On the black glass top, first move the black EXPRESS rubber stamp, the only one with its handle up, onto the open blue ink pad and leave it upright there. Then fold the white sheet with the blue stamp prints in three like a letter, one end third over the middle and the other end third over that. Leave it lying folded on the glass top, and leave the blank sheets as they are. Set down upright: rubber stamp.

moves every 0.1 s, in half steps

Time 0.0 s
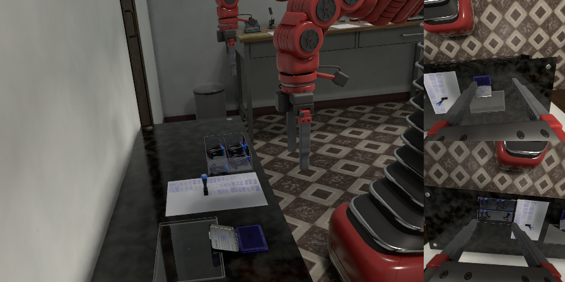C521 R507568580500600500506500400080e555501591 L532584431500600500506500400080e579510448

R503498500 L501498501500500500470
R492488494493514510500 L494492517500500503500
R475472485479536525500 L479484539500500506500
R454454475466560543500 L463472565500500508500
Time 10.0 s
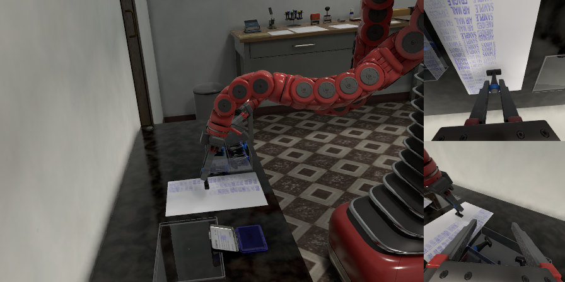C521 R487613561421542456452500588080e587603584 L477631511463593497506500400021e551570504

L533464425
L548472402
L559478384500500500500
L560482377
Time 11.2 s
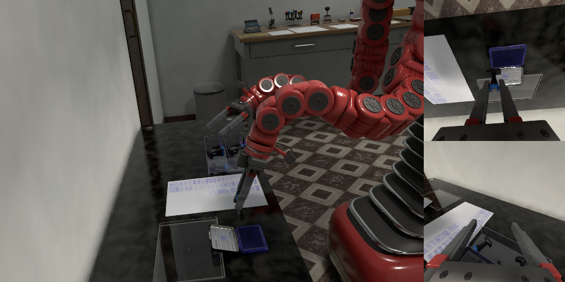C521 R487613561421542456452500588080e587603584 L501628459463593498506500400021e575573456

L532524437
L519524462
L508524485
L503522494
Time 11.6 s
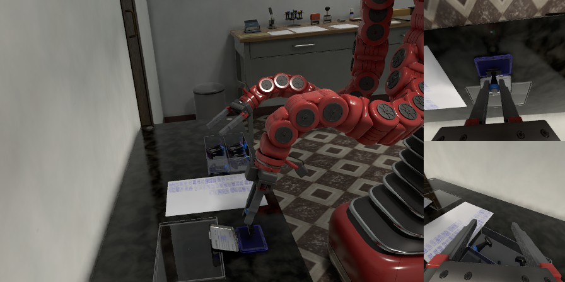C521 R487613561421542456452500588080e587603584 L505632451463593498506500400021e579576452

L500520500
L501518501
hold
hold
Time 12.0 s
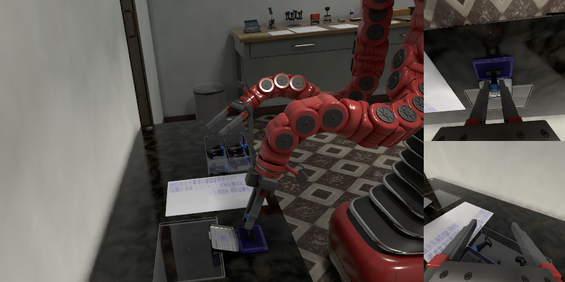C521 R487613561421542456452500588080e587603584 L505636450463593498506500400021e579577453

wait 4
L501500501
hold
hold
L500500503500500500520
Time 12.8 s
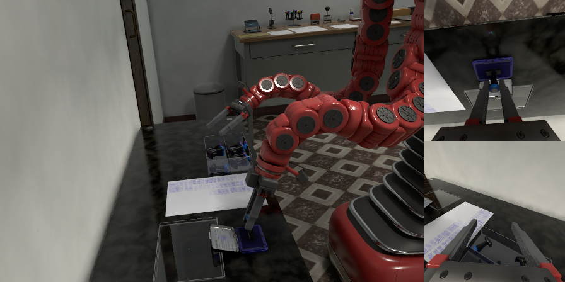C521 R487613561421542456452500588080e587603584 L505636451463593497506500400021e580578453

hold
hold
L501500501
hold
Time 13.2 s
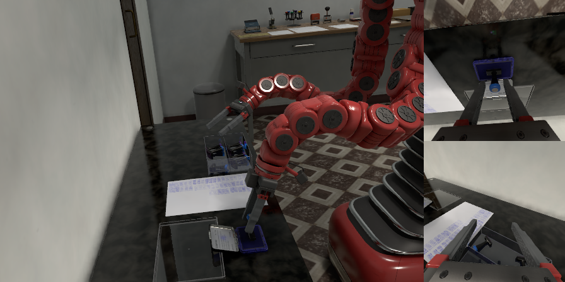C521 R487613561421542456452500588080e587603584 L505636451463593497506500400041e579578453

hold
R501500499501498499460 L506486500
R500502494503492497460 L511468500
R500504489504486496460 L518450502
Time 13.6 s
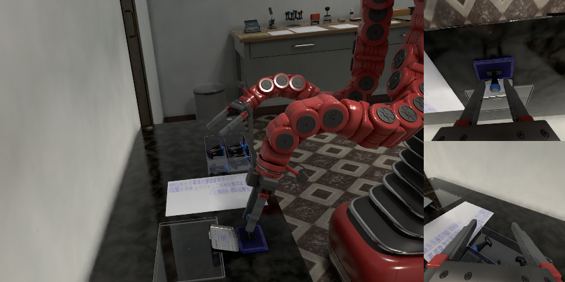C521 R487613561421543456451500587076e586603584 L505635451463593497506500400041e580577452

R500506486506482495460 L524438502
R500510483507478493460 L522440509503494497500
R499510482507476493460 L521452519506484495500
R499510482507474493467 L516466549516462485500e468474516
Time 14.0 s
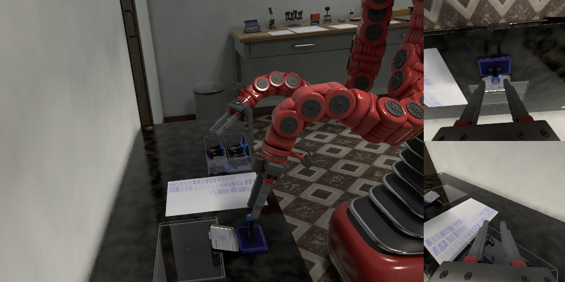C521 R486615558428547449442498581018e582601587 L509626452464593497509500400041e582573450

R499512482509472492500 L507476584528434477500e439470541
R501512480510470490500 L505486619538412470500e423468559
R499510479512470492500 L503494640543400467500e420474570
R498512477510470490500e464482512 L507508653545394466500e430482574
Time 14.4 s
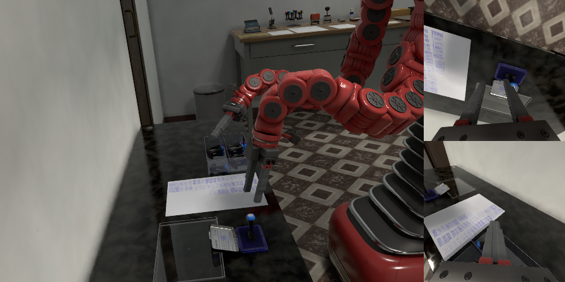C521 R486617555438553441430497571000e575598590 L510624467477597502548513413041e572569457

R501512475509470492500e446474518 L505516663546392467500e441496575
R498510477509470492500e461478514 L506526670546392467500e453512575
R499512479509470492500e444468517 L508536671548392469500e467522570
R499512479510470490500e463476510 L507542661543400470500e481530562
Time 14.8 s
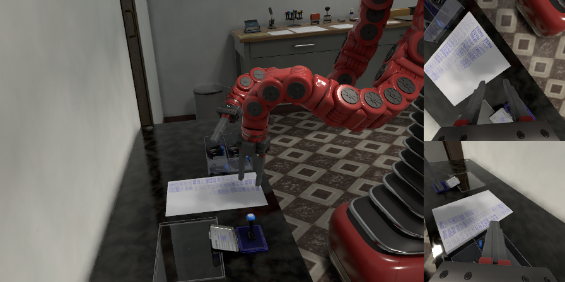C521 R486620551451558435419498559000e567594592 L511628493489598517589517458041e565569468

R498508480512470492500e442462511 L507546642539410474500e493536554
R501512480509472492500e446466504 L504546612530430480500
R498508480507476493500e450466503 L502544578520454484500
R500508483507478493500 L499544548513474488500
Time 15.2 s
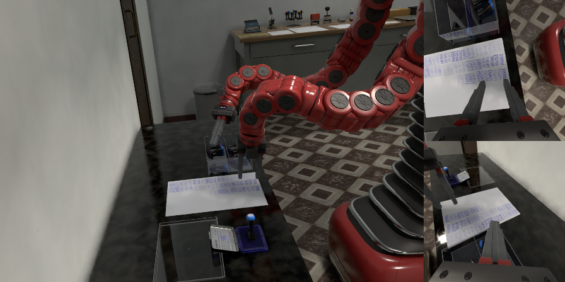C521 R485621548463563431411499546000e558589594 L512635513493595530600507501041e563574476

R502508484507480493500 L495546530506488489500
R500504489507484496500 L494544517503494492500
R500502492506488497500 L494538511502498493500
R502502493 L496530507500500494500
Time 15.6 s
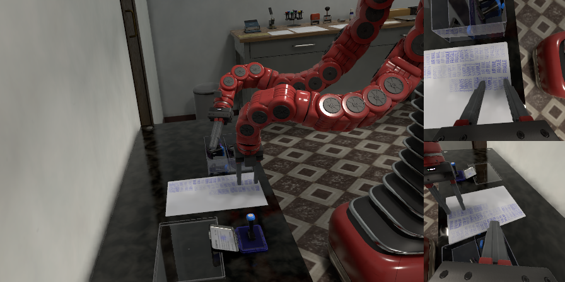C521 R485623546472566431407500537000e553585594 L511643517497594533600501507041e561578482

R502498496501496499500 L498516504
hold
hold
hold
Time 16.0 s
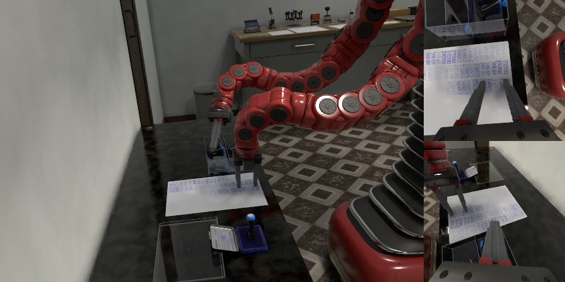C521 R485623546474567431407500536000e552585593 L510645517498594533600500506041e560578484

R500498500
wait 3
R500496500 L501498499
hold
hold
R501498501
L503500500
L504504502
L504508502
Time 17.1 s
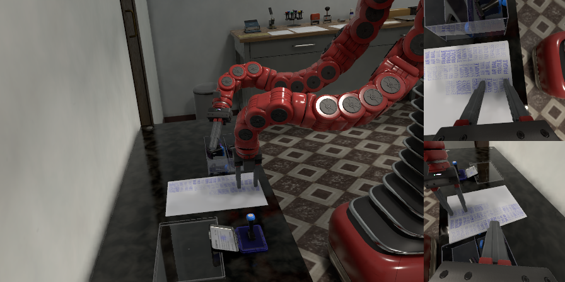C521 R485623546474567431407500536000e552585594 L511645517498595533600500506041e560578483

L503510500
L501512501
L500512500
L500498500
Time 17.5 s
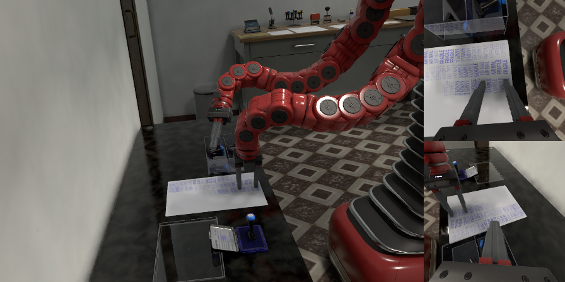C521 R485623546474567431407500536000e552584594 L511646517498594533600500506041e560579484

hold
hold
L503498500
L503498500
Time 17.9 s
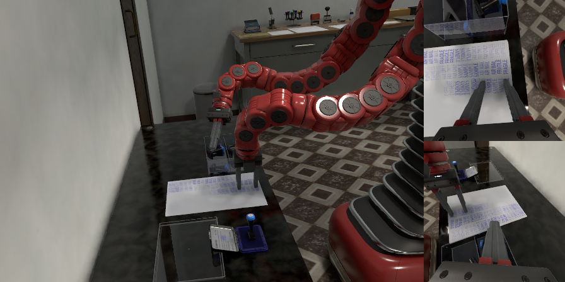C521 R485623546474567431407500536000e552585594 L511646517498595533600500506041e560579484

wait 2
L500500500
L500502500500500500490
L500502500500500500490
L500502500500500500490
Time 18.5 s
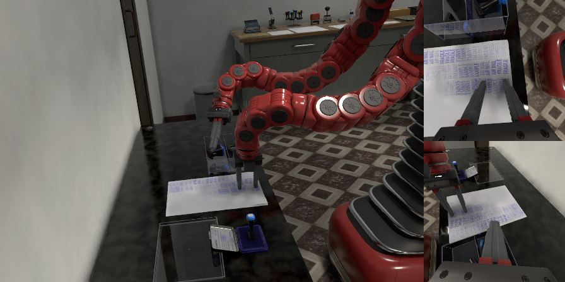C521 R485623546474567431407500536000e552585594 L511646517498594533600500506032e560579484

L503502500500500500490
L503502500500500500490
L503502500500500500490
L503502500500500500490
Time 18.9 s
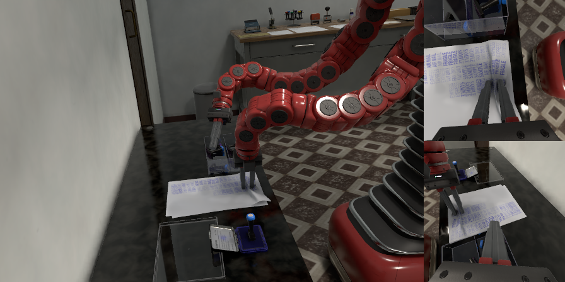C521 R485623546474567431407500536000e552585594 L511646517498594533600500506013e560579484

L503502500500500500493
L503502500500500500494
L500502500500500500495
hold
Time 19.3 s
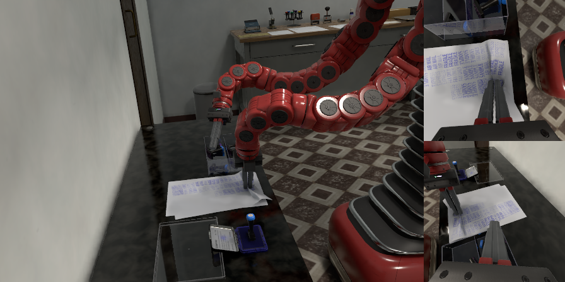C521 R485623546474567431407500536000e552585594 L511646517498594533600500506003e560579484

hold
hold
L503502500
hold
hold
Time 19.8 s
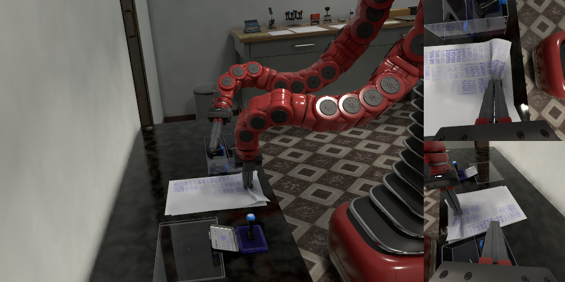C521 R485623546474567431407500536000e552584594 L511646517498594533600500506002e560579484

L503478500
L503452500
L500422500
L501402499500500500500
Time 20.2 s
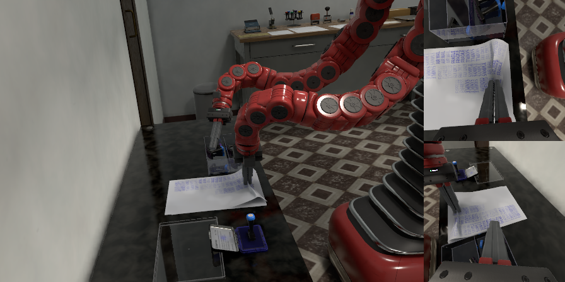C521 R485623546474567431407500536000e552585594 L511641517498595532600500506002e560577482

L506380500500500503500
L513364499501500507500
L523350495501500510500
L533346491501500513500
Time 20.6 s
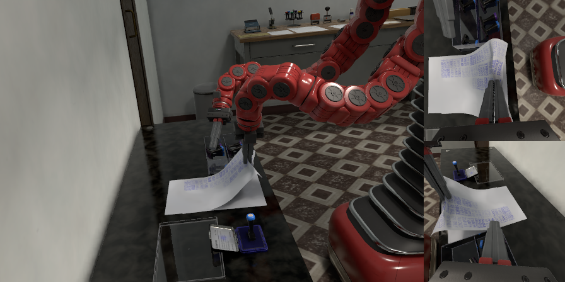C521 R485623546474567431407500536000e552584594 L512622517494594532600504507002e560568476

Re499500499 L544358491501500513500e519424441
L554374493500500511500e522430441
L574392494500500508500e530438439
Re497502500 L592406493500500506500e537442437
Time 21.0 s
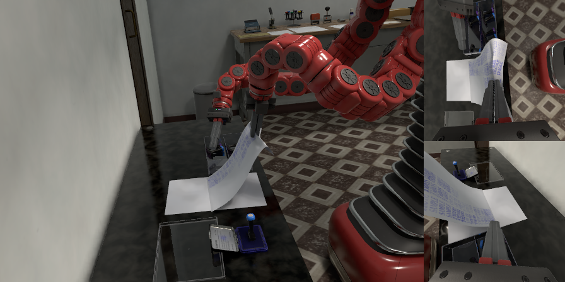C521 R485623546474567430407500536000e552584593 L519601516487594532599512507002e564556467

Re497500500 L609422493501502504500e544448436
Re496496501 L615430493500502503500e549442438
L609442496501502501500e548438443
Re497498503 L595452496e544442453
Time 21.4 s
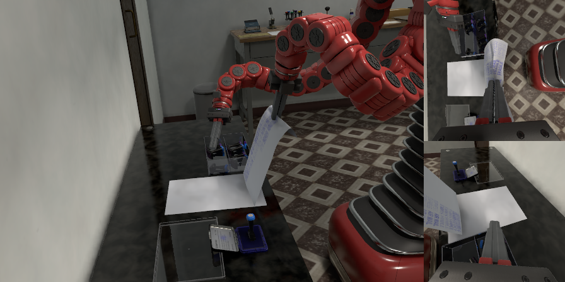C521 R485623546474567431407500536000e552584594 L536589515483593532599515507002e572547457

L567470498
L537482498501500499500
L516492502
hold
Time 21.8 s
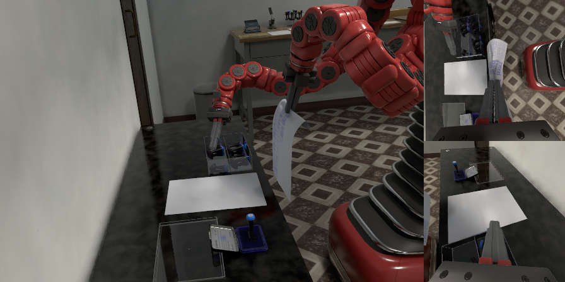C521 R485623546474567431407500536000e552584594 L544586514484593532599515507002e575542453

hold
hold
hold
hold
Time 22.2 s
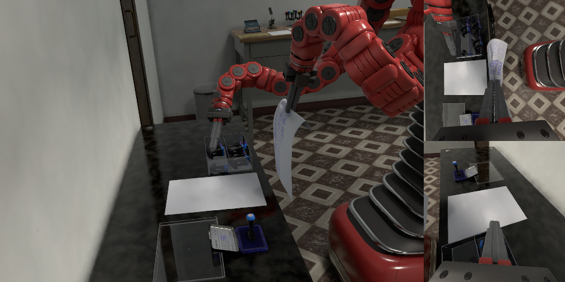C521 R485623546474567431407500536000e552584594 L544586514484593532599515507002e575542453

hold
hold
hold
Re499500499 L497536500e507536504
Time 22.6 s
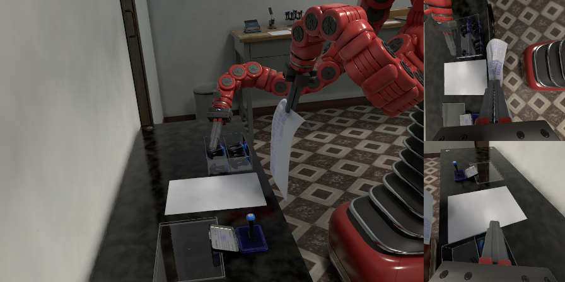C521 R485623546474567431407500536000e552584594 L544586514484593532599515507002e575542453

Re500500500 L490574498e515572510
L484610498
L475624496500500500500e522606523
L461628496500500497500e515606530
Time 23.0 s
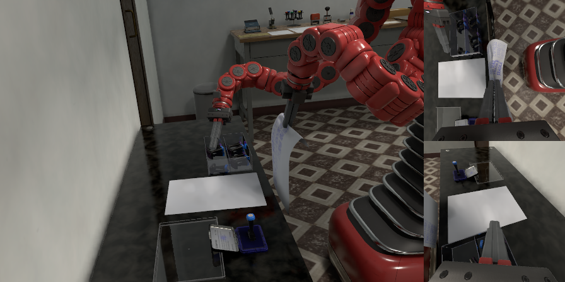C521 R485623546474567431407500536000e552585594 L541600514485593533599514507002e578554455

L448626494499500493500e500598538
L437618494499500490500e479574545
L429608492499498487500
L420594491499498487500
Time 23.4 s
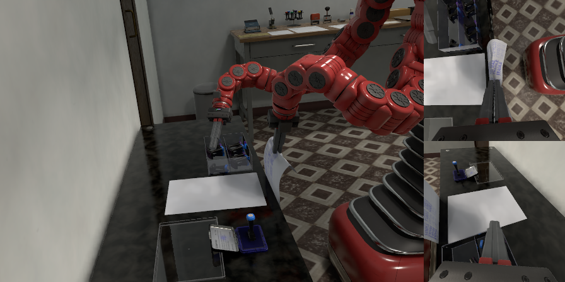C521 R485623546474567431407500536000e552584594 L532619514491594534600508506002e576568461

L414580488498498489500
L411564490497500491500
L410548492497500494500
L408532493
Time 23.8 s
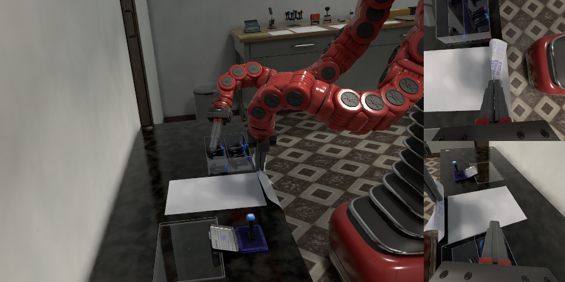C521 R485623546474567431407500536000e552584594 L518630513497594534600501506002e566572471

L408522493499500501500
L407512494498498504500
L407510494498498507500e433468577
L410506495
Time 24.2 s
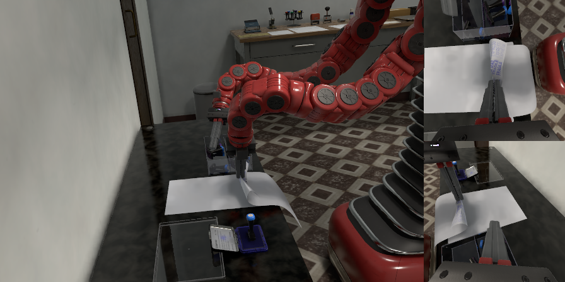C521 R485623546474567431407500536000e552585594 L504634511496594534600501507002e555570482

L417504496498500507500
L429504498
L445502500
L462498500
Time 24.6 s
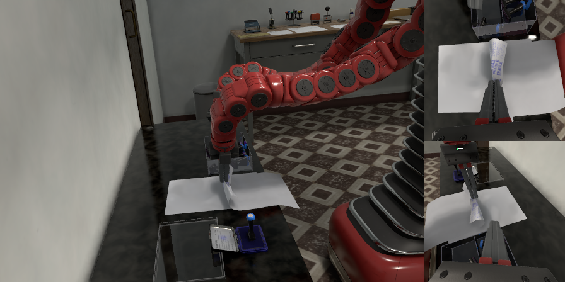C521 R485623546474567431407500536000e552585594 L492636511495594534600503507002e544563491

hold
hold
hold
L499494501
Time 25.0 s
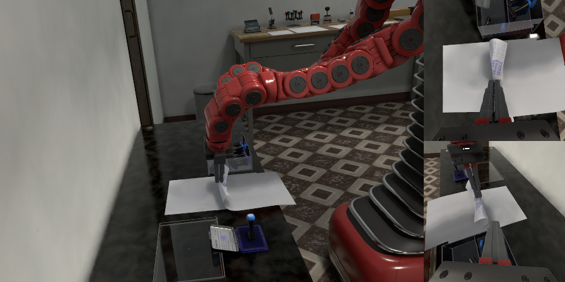C521 R485623546474567431407500536000e552585594 L489635511494594533600504507002e542561493

hold
L500496500
hold
L520500503500498500500
L549502509500496497500
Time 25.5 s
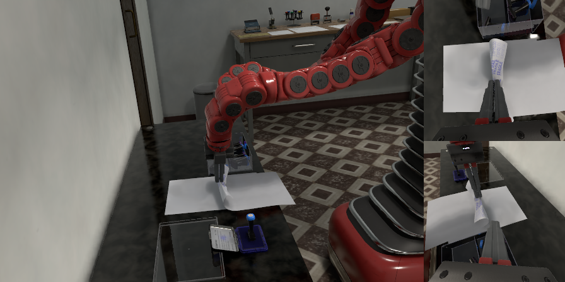C521 R485623546474567431407500536000e552585594 L490635511493594533600504507002e542561493

L577502515500494494500
L599504517500494492500e583550454
L597504516e577550436
L590510514e566546433
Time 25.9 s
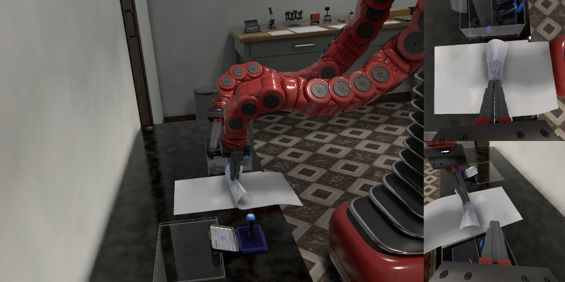C521 R485623546474567430407500536000e552585594 L503636513494595532599503511002e554568487

R501498499 L576518511503500494500
R502500496 L561524509
R505506487503498500500 L537530504
R509512472506494497500 L514536500
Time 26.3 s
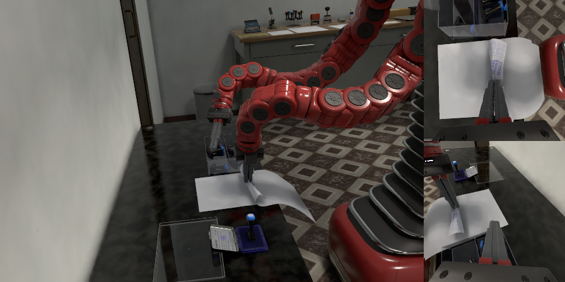C521 R485624545474567431406500535000e552585594 L511640514496594533599500511002e562574479

R514520454509490497500 L497536500
R516528438511488498500 L492534500
R519534430514486498500 L492528500
R521536426516484496500 L494520500
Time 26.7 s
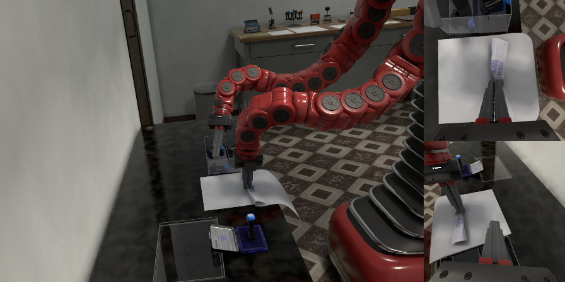C521 R487628536480572433404500529000e551585587 L510645514497594534599500511002e561576482

R519532430514486495500 L499514499
R516526438513488496500 L501508499499500501540
R511518456509492497500 L501502499499500501540
R509510475506494500500 L501502499500500500540
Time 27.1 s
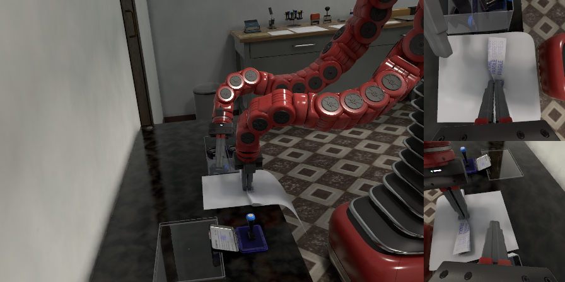C521 R489633526486576437403501523000e548583579 L510646514496594533599501511010e561577482

L501502499500500500540
L503502500500500500528
R501500499500500500500
hold
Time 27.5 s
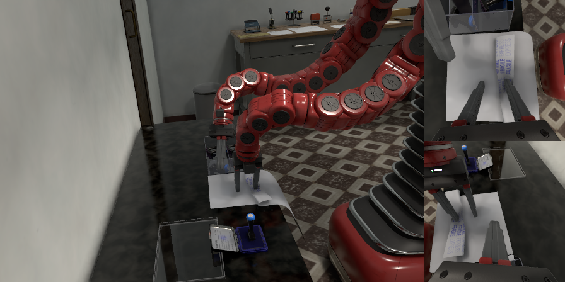C521 R490633525486577437402500522000e548583577 L510646514496594533599501511045e561577482

R500498500
hold
hold
hold
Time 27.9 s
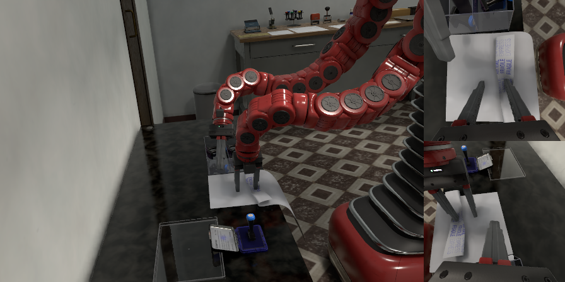C521 R490633525486577437402500522000e548583577 L510646514496594533599501511045e561577482

hold
hold
hold
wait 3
L499502499
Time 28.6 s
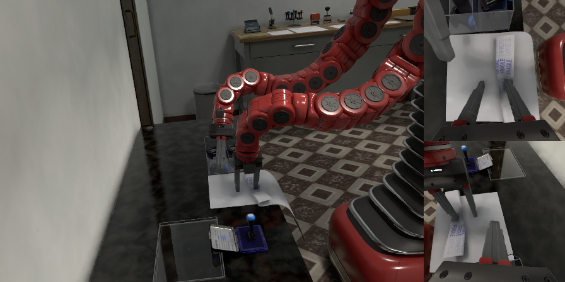C521 R490633526486577437402500522000e548583577 L510646514496594533599501511045e561577482

L492502497
L482502495
L472502494
L461502493
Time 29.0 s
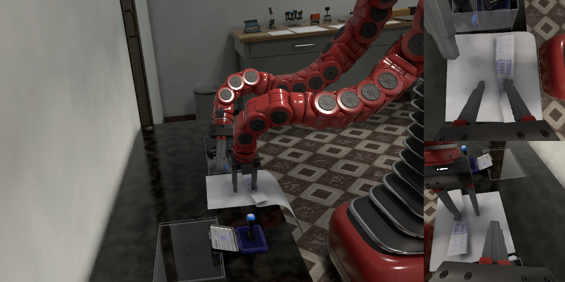C521 R490633526486577437402500522000e548583577 L507646513496594534599500511045e559576484

L449502493
L442502491
L438502490
L437500491497500503500
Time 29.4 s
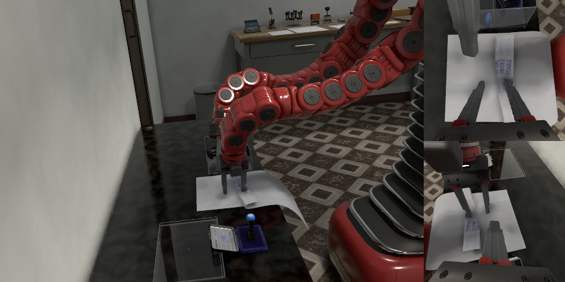C521 R490633526486577437402500522000e548583577 L498646512497594534599500511045e549570492

L435498490497500508500
L437496488495500515500
L437494488495500521500
L438492490495500524500
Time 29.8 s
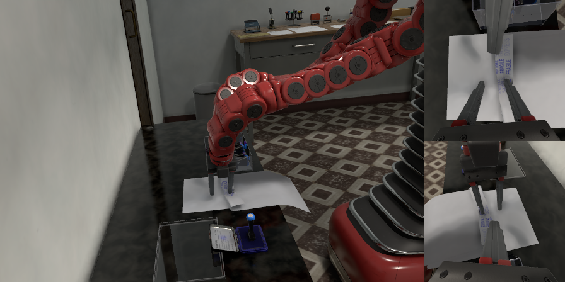C521 R490633526486577437402500522000e548583577 L488646511492594533599505511045e541564494

L445492488495500527500
L452492490496500525500
L462494492497500523500
L469494493498500518500
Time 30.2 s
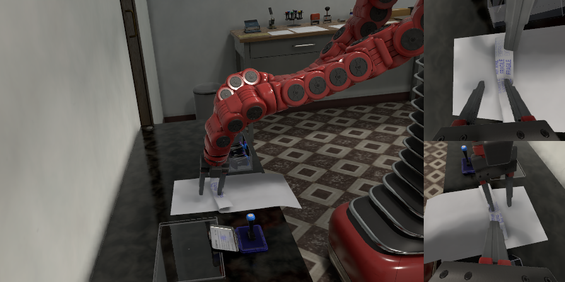C521 R490633525486577437402500522000e548583577 L480645509480593531598517511045e541566493

L473496498498500516500
L482496498
L489498500
hold
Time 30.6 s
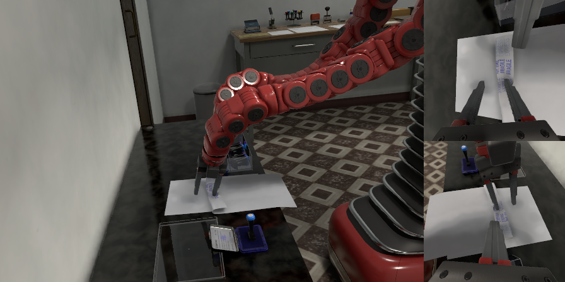C521 R490633526486577437402500522000e548583577 L477644509475592531597523511045e542567493

L499500501500500503500
hold
hold
R506498500
